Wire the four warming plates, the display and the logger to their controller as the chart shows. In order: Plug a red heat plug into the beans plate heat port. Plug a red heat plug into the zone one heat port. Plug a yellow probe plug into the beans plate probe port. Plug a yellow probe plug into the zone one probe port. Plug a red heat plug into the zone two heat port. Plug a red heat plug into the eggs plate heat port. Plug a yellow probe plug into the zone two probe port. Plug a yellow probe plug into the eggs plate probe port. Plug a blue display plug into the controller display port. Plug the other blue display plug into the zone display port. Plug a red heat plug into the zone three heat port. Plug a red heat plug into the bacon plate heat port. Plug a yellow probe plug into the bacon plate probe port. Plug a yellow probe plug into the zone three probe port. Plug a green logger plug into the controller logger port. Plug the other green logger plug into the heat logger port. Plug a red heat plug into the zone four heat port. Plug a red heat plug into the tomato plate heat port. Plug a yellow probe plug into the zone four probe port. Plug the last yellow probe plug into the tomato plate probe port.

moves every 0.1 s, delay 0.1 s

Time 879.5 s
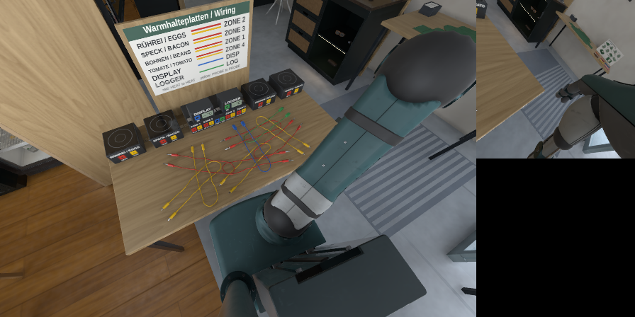C561 R619658362500600501575500566096t515488623i521606624m504606625e558538302 E480560

hold
R500503500
R500509500e500509500
R500517500e500518500
R500523500e501522501
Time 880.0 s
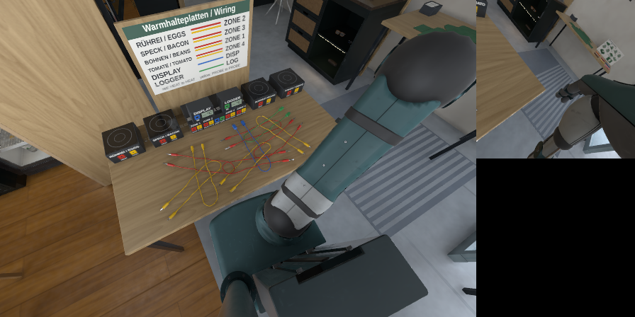C561 R619659362500600501575500566096t515488623i521606624m504606625e559537302 E480560

R500525500e503522502
R500523500e501521501
R500520500e500520500
R500518500e499519499
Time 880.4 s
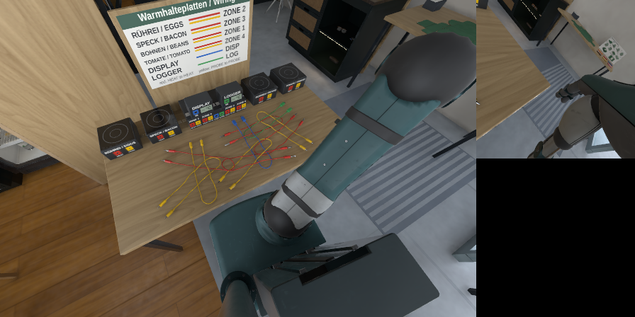C561 R619660362500600501575500566096t515488623i521606624m504606625e560539303 E480560

R500515500e497518497
R500508500e496512496
hold
hold
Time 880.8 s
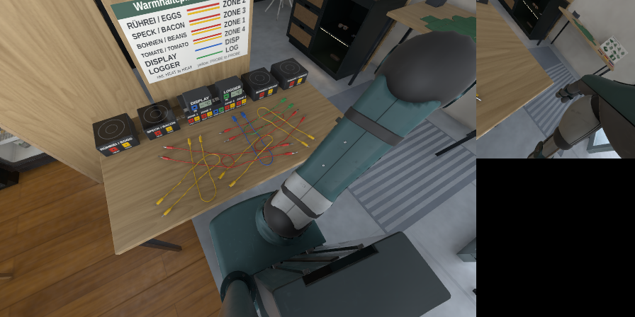C561 R619658362500600501575500566096t515488623i521606624m504606625e558538302 E480560

hold
hold
hold
Rm500497500
Ri498500500m500480498
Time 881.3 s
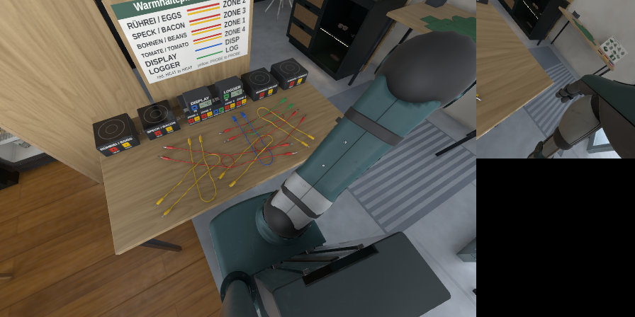C561 R619658362500600501575500566096t515488623i521606624m504606625e558538302 E480560

Ri496500500m500453483
Ri495500500m502444459
Rm502460454
Ri498500500m502484467
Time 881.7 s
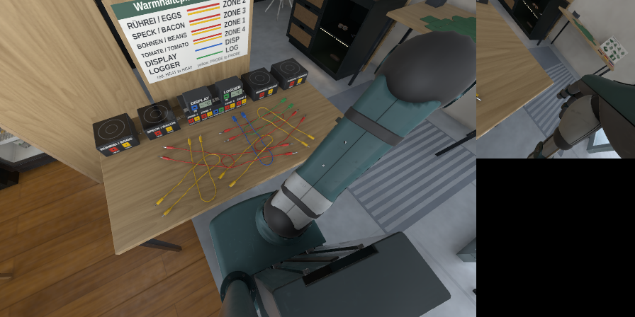C561 R619658362500600501575500566075t515488623i517605624m505551597e558538302 E480560

hold
hold
R491501503500497499500t500502501i499498501
R480502506499494499500t500512501i499489501m500500499
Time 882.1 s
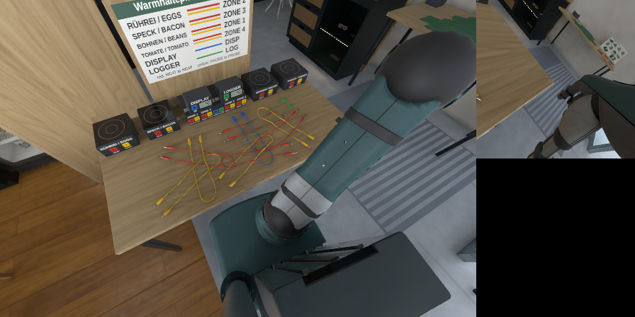C561 R618659362500600501574499567071t515488623i515605624m506543575e558538302 E480560

R468503510498490498500i500488501
R459503515498487497500t500512501i500488499
R452504517498484497500t500507499i500489490
R449505517498483497500t500504497i501486482
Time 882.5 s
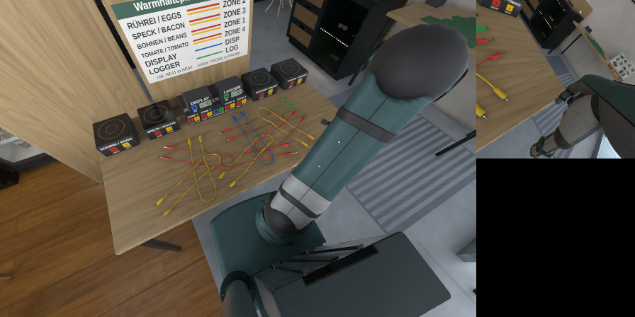C561 R604660367503600498562499578050t515502625i515590625m506543574e554537303 E480560

R449505518499483497500t500506493i501489484
R448504518499483497500t500511486i501491492
R447504518499482497500t500510484i501490498
R447503519499482497500t501511488i501495500
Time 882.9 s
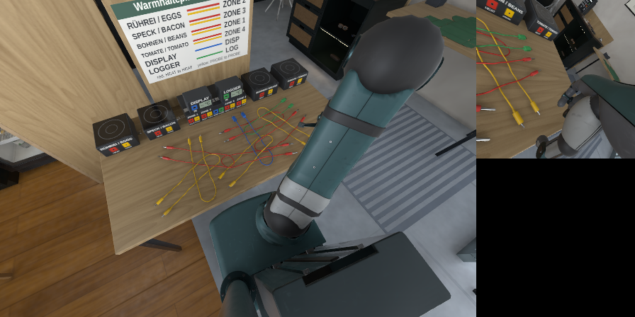C561 R583662374510600498539498592032t516512615i516575608m506543574e547536305 E480560

R447502519499482497500t501510494i501495500
R447502519499482497500t501510498i500497500
R447501518500482497500t500500499i500498499
R446500518500482497500t500504498i501493497m500500498
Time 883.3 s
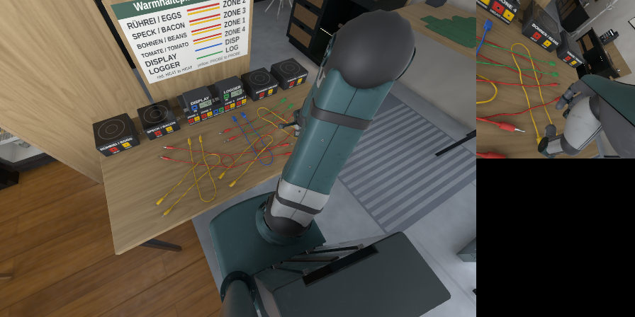C561 R559663382516599500509498600017t517524606i517568608m506543574e538536309 E480560

R446500516500482497500t501500500i500499500m500501500
R445500513500482497500t501502500m500500501
R444501510500481497500t500500501i500500501m500500501
R444501508501482497500t500507498i501493497m500500498
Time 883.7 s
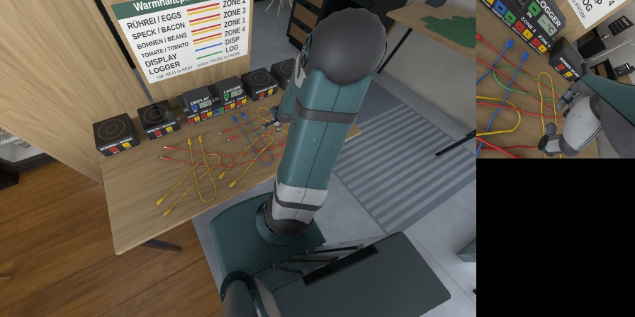C561 R540663387520598504484499599016t517525606i517566607m506544574e533536310 E480560

R444502507501482497500t500502500i500501500m500500501
R444503507501482497500m500500501
R445507508501483497500i499504502
R447513509501484497500
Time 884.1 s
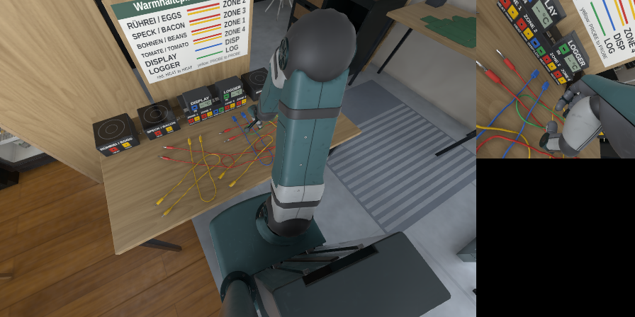C561 R515664391524596512455500590013t517527606i517567607m506543574e523538315 E480560

R454521509502486498500
R463529508501489498500
R475534505501493499500
R485535502501496500500
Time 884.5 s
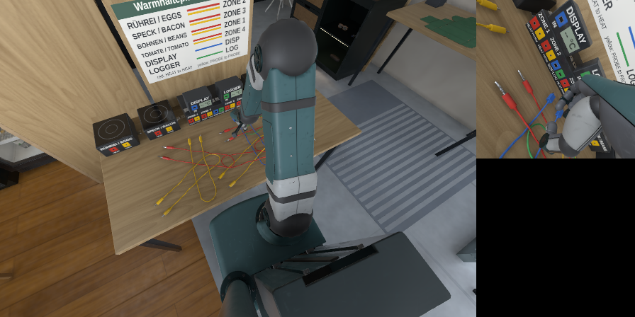C561 R500676395525595518441501581013t517527606i517567608m506543574e516546326 E480560

R492528501
R496519500
R499510499
hold
